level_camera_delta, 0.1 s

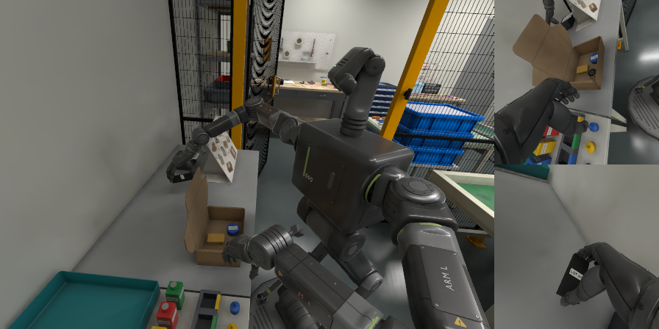R -286 608 912, 0 100 0, -90 0 -44, 95, tips 15 -8 124, 20 102 125, 4 102 125, -12 102 121, -28 96 107. L 24 562 404, 0 100 0, 55 0 -83, 53, tips 15 -13 125, 21 -80 125, 4 -81 126, -13 -82 122, -28 -84 109. Base. Camera 1523, 3 49 87, 100 -5 0

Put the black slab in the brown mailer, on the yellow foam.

R515497492500478500485t500532502i500483503m500491501r501493501l500501500 L500500500500500500501t500500500i500500500m500500500r500500500l500500500 B500500500
